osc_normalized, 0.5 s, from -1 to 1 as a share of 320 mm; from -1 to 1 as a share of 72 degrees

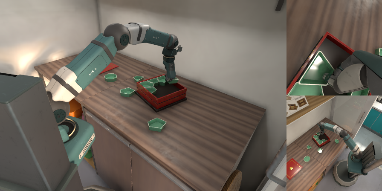R 639 -310 114, 46 37 -80, -66 -47 -59, 0, tips 33 52 119, 20 50 123, 5 40 64. Base. Camera -333 -409 640, 81 20 -56, 25 -97 1

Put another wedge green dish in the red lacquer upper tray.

[0.008, 0.004, -0.100, -0.005, -0.005, -0.008, 1.00, 0.008, -0.013, 0.004, 0.000, 0.009, 0.004, 0.000, 0.000, 0.000, 0.000, 0.000, 0.000]
